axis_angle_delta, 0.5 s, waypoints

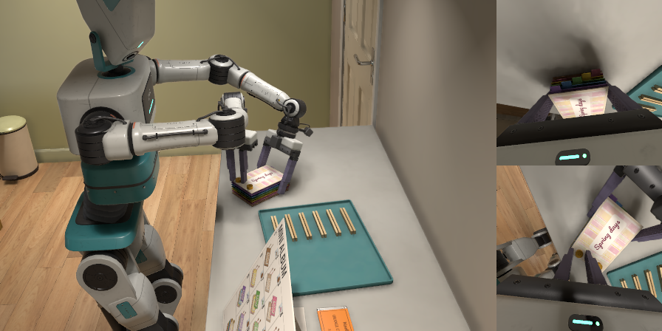R 375 82 884, 0 0 -100, 87 -49 0, 29. L 476 115 836, -36 -25 -90, 57 -82 0, 111. Base. Camera 387 -1418 1761, 1 87 -49, 100 -5 -6

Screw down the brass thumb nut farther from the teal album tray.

right position: 0.1 0.0 0.0; rotation: -0.04 -0.04 -1.00 6.3; gripper: 0.0
base: 0.0 0.0 0.0
